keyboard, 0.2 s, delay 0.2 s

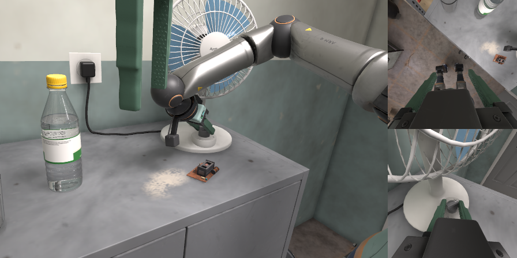R 53 268 704, 40 59 70, 87 -1 -49, 30. L -42 67 284, 0 100 0, 17 0 99, 80. Camera 326, 3 36 93, 100 -9 0

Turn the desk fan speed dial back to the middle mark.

R> s1 i1 q7 x10
